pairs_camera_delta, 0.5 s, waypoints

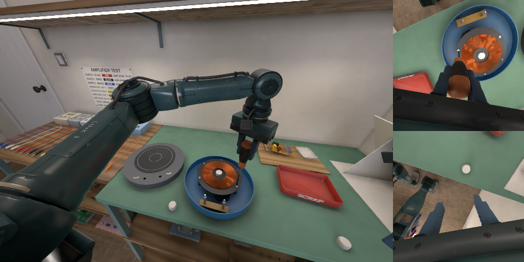R 410 208 259, 1 86 51, 95 -17 27, 56. L 155 69 414, -1 86 51, -68 -38 63, 29. Base. Camera 487, 0 -86 -51

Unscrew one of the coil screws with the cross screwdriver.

R: position x=+0 y=+0 z=+0 | L: position x=-2 y=+5 z=+5 rotation rx=+0.0 ry=-31.6 rz=-19.1 grip=-29 | base forward=+0 left=+0 turn_left=+0.0
